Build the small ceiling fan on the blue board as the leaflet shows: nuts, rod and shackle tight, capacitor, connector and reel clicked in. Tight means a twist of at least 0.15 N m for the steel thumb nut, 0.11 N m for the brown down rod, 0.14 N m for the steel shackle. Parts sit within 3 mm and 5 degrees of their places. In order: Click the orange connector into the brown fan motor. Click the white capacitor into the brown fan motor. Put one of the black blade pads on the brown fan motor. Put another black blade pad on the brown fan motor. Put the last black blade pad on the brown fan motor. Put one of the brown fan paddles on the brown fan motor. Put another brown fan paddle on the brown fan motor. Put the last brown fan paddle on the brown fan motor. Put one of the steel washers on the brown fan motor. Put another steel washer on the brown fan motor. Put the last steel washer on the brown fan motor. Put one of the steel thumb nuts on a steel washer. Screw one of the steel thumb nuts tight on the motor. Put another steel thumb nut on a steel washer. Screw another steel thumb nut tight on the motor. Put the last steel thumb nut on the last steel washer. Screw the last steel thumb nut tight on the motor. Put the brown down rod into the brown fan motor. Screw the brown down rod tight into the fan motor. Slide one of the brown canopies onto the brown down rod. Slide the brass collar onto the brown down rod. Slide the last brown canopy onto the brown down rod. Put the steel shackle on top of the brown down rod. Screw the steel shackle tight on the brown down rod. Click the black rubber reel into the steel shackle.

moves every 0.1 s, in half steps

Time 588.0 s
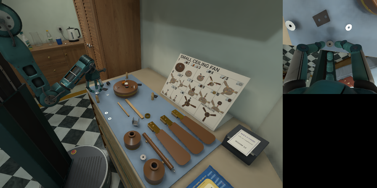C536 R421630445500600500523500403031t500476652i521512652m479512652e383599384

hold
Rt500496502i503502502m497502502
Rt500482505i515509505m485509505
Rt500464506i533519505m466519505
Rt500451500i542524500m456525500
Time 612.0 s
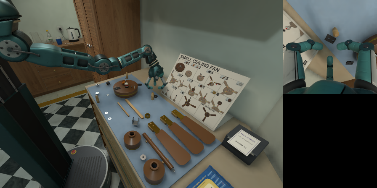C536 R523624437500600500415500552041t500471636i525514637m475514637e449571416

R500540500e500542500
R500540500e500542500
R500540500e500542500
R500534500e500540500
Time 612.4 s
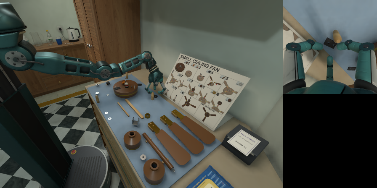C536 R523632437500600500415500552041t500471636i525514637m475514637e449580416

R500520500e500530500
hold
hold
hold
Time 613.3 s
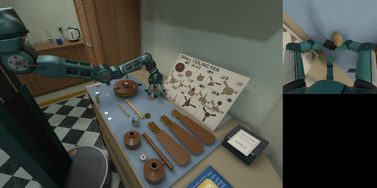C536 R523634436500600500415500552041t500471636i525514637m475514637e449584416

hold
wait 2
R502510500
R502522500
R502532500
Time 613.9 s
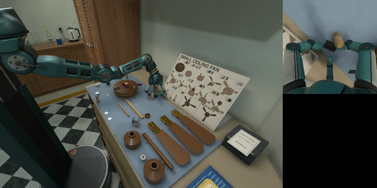C536 R523636436500600500415500552041t500471636i525514637m475514637e449584416

R500534500
R500526500
R500514500
hold
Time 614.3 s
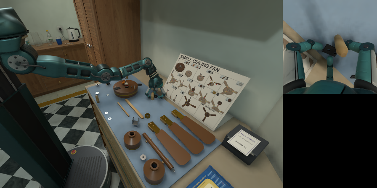C536 R523641436500600500415500552041t500471636i525514636m475514636e449584416

Ri501500500
Rm499500500
hold
Rt500503500i498499500m502499500
Rt500505500i496498500m504498500
hold
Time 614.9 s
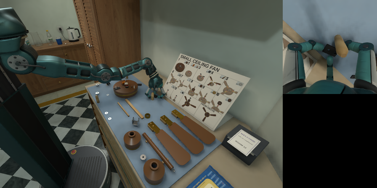C536 R523641436500600500415500552036t500474636i523513636m477513636e449584416

R500504500t500504500i496498500m504498500
Ri496498500m504498500
Rt500503501i496498501m504498501
Rt500503500i500500501m500500501
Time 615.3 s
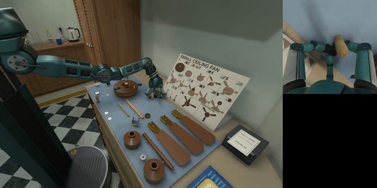C536 R523641436501600500415500552030t500478637i521512637m479512637e449584416

Rt500504500
Rt500500499i497498498m503498498
Rt500501498i494497497m506497497
Rt500501498
Rm506496497
Rt500502499i493496496m507496496
Rm508496496
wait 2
R498500500
R498494500m508496496
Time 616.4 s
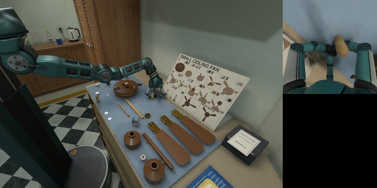C536 R523641436500600500415500552030t500479635i521512636m479512637e449584416

R500488500m508496496
R500478500
R500470500i492496496m508496495
R500472498i492496496m508496495
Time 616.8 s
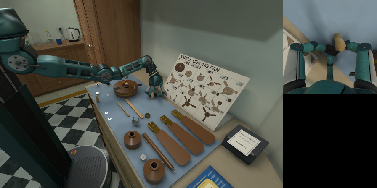C536 R523638436500600500415500552030t500479635i521512636m479512637e449584416

R500478500i492496496m508496496
R500488500i492496496m508496496
Ri492496496m508496496
Rt500501500i492496496m508496495
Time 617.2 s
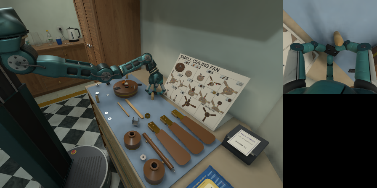C536 R523634436500600500415500552030t500479635i521512637m479512637e449584416

Ri492496496m508497495
Ri492497496m508497495
Ri492497495m508497495
Ri492497495m508497495
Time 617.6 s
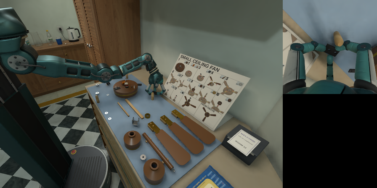C536 R523634436500600500415500552030t500479636i521512637m479512637e449584416

Ri492497495m508497495
Ri492497496m508497495
Ri492497496m508497495
R498498500i492497496m508497495
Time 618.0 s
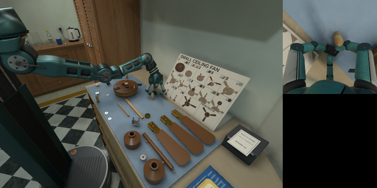C536 R523634436500600500415500552030t500479636i521512637m479512637e449584416

R492494501498498502500i492497496m508497495
R482490505i492497496m509497495
R467480509498498502500i492497495m509497495
R451470513496498503500i492497496m509497495
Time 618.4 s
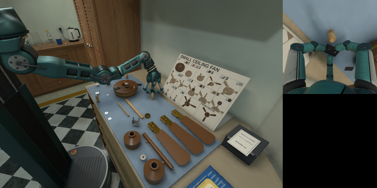C536 R518631438499600499414500551030t500479636i521512637m479512637e447587416

R435460515494496503500i492497496m509497495
R424456517496496501500i492497495m509497495
R416458518498494500500i491497495m509497495
R411466517500494500500i491497495m509497495
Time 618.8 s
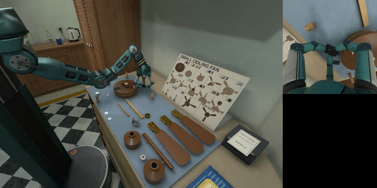C536 R502622441500600497412501548030t500479636i521512637m479512637e440596419

R419478513502496500500i491497495m509497495
R429490510504496501500i491497495m509497495
R449498507i491497495m509497495
R466504505502498502500i491497495m509497495
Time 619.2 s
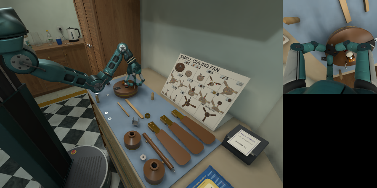C536 R489620443500600499411501546030t500479636i521512637m479512637e432603420

R484504500i491497495m509497495
Ri491497495m509497495
R500500500i491497495m509497495
Ri491497495m509497495
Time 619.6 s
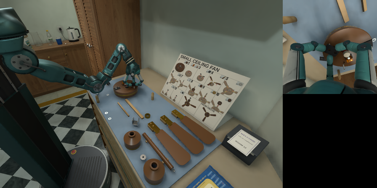C536 R487621443500600500411500545030t500479636i521512637m479512637e431605420

Ri491497495m509497495
Ri491497495m509497495
Ri491497495m509497495
Rt500500501i491497495m509497495
Ri491497495m509497495
Ri491497495m509497495
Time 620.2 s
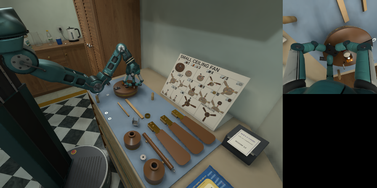C536 R487621444500600500411500545030t500479636i521512637m479512637e431604420

Rt500502497i493496496m507496496
R500502500
R500506500t500502498
R500510500
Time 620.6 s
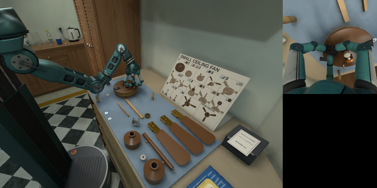C536 R487621444500600500411500545030t500479635i521512637m479512637e431605420

R500512500
R500510500
hold
R500502500
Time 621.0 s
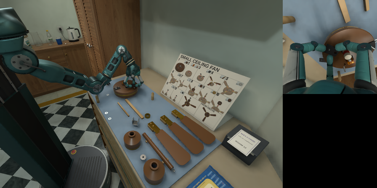C536 R487623444500600500411500545030t500479635i521512637m479512637e430606420

hold
hold
Rt500502500
hold
hold
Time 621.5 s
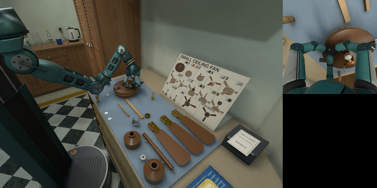C536 R487623444500600500411500545030t500479636i521512637m479512637e430606420

R500504500
R500510500
R500516500
R500518500
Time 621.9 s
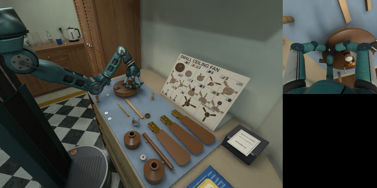C536 R487625444500600500411500545029t500479636i521512637m479512637e429606419

R500516500
R500510500
R500504500
hold
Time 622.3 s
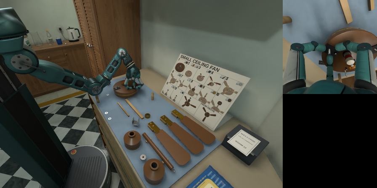C536 R487627444500600500411500545029t500479636i521512637m479512637e429607419

hold
Rt500501500i496498498m504498498
Rt500500501i499500500m501500500
Rt500499500i501501500m499501500
Rt500498500i502501500m498501500
Rt500497500i503502500m497502500
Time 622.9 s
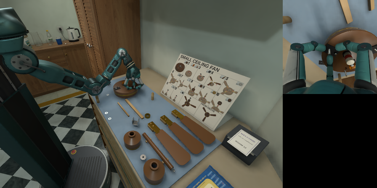C536 R487627444500600500411500545031t500478636i522513637m479512637e429607419

Rt500495500i503502500m497502500
Rm497502500
Ri502501500
hold
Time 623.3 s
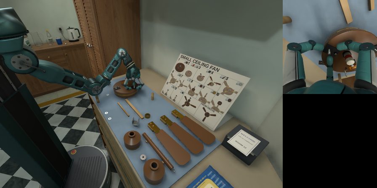C536 R487628444500600500411500545040t500473636i525515637m475514637e429607419

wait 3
R500494500t500498500
R500486500
R505474505502502500500
R512462512506508499500
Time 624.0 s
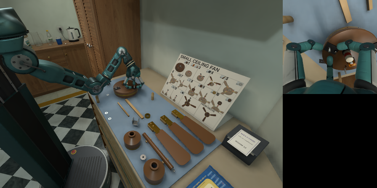C536 R488625444500600500411500546041t500472636i525515637m475514637e430606419

R524452525516522498500
R536448539526534496500t500499501
R544452554536544495500
R545458564545552490500
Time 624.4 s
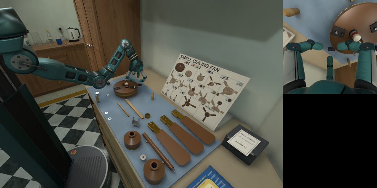C536 R495614453505598518424492564042t500471637i525515637m475514637e437597423

R538466569550556485500
R528470569552558483500
R515474565554558482500
R504478558556558482500
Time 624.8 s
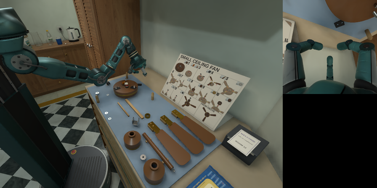C536 R501608466526587543449474582042t500471637i525515637m475514637e436595425

R497480551558558484500
R494482545559558488500
R493484537558560494500
R492488531556560498500
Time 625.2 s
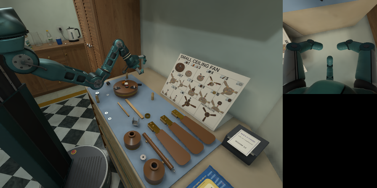C536 R502603478559558556485439578042t500471637i525515637m475514637e429602426

R493494525555562502500
R495500519551562507500
R496506513548564511500
R497510508547564516500
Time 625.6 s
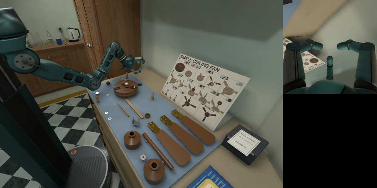C536 R501602482581541542519414548042t500471637i525515637m475514637e423605429

R501514508547564518500
R505516505547566518500
R505516505547566518500
R505518505547564520500
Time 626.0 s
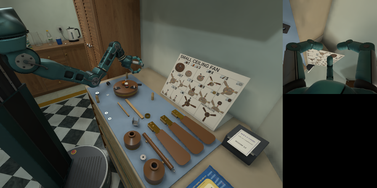C536 R502605483590542514542409501042t500471637i525515637m475514637e422601433

R505524505547564522500
R502528502548564526500
R498528498549564529500
R495530495547564534500
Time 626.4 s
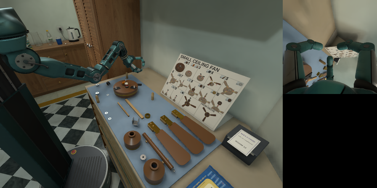C536 R502611483581557490546427450042t500471637i525515637m475514637e425596435

R493530491545564536500
R488530488546562540500
R486528486546562542500
R486524484544564542500
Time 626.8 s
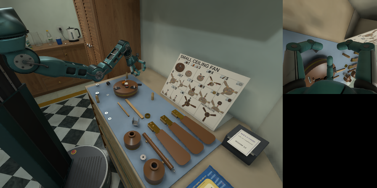C536 R499618481558579481532457416042t500471637i525515637m475514637e431592433

R486522484542566542500
R488522484538566543500
R490528483536570539500
R490534483531574532500
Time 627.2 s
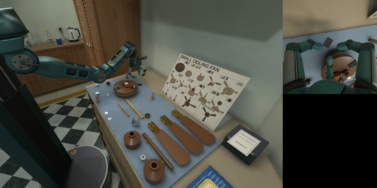C536 R495623478522597488494489401042t500471637i525515637m475514637e436593427

R492542487524570525500
R497544492517562518500
R497536496510546511500
R498524498505528505500
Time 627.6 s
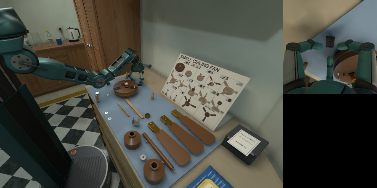C536 R494633476501600499446500416042t500471637i525515637m475514637e435598424

R500512498500514502500
hold
R500500500500500500500
hold
hold
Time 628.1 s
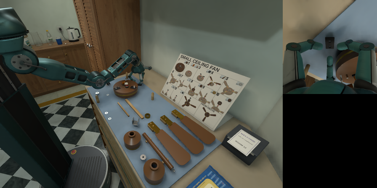C536 R493634476500600500441500419042t500471637i525515637m475514637e434599423

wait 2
R500510500
R500522500
R500530500
R502532500
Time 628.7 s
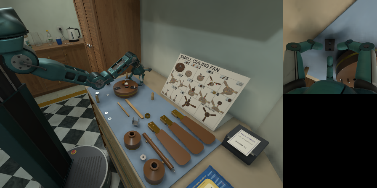C536 R493638476500600500441500419042t500471637i525515637m475514637e434600423

R500524500
R500514500
R500506500
hold
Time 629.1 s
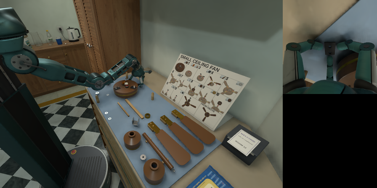C536 R494641476500600500441500419042t500471637i525515637m475514637e433601422

hold
Rt500505500i496497500m504497500
hold
Rt500505500
Rt500503500i496497500m504497500
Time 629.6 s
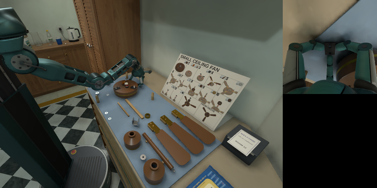C536 R494641476500600500441500419033t500475637i522513636m478512636e433601422

Rt500503500i496498500m504498500
Rt500498500i499500500m504497500
Rt500500499i498499499m501499499
Rt500502498i496497497m503498497
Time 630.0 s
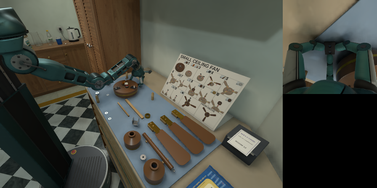C536 R494641476500600500441500419030t500475637i521512637m481511637e433601422

Rt500503498i495497497m504498497
Rt500504498i494496497m505497498
Rt500505498i493496497
Rm505497498
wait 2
R500502500
R500500500
R500496500
R500490500i494496496m503498498
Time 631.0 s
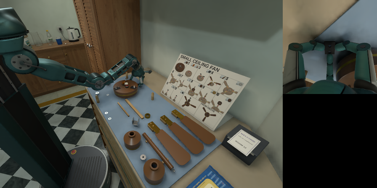C536 R494641476500600500441500419029t500476637i521512637m483510636e433601422

R500480500t500503498i495497497m502499499
R500472500
R500470500
R500474500
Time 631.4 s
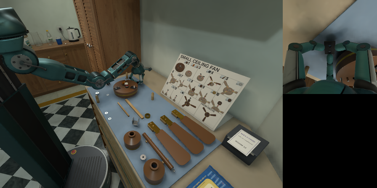C536 R494636476500600500441500419029t500475636i521512637m483510636e434599423

R500482500
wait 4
Rt500504498i494496496
Ri494496496
Ri494496496
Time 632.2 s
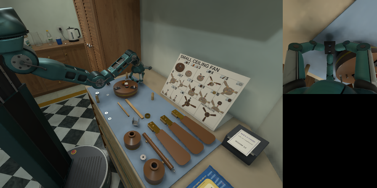C536 R494634476500600500441500419029t500475636i521512637m483510636e434599423

Ri494496496
Ri494496496
Ri494495495
R498492498498496498500t500505497i494495495
R495480497495490495500i493495495
R493462495490482487500i493495496m503498499
